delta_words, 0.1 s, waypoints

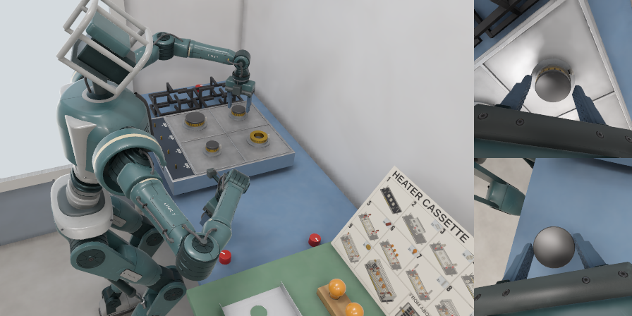R -26 995 948, -33 91 24, 61 1 80, 67. L 59 935 1506, 0 100 -1, 93 0 -36, 69. Base. Camera 1066, 3 62 78, 100 -6 0

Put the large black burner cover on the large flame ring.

R right 23 up 21 away 56 cw 14 close 11 L left 1 up 10 near 1 tipaway 0 B500500500
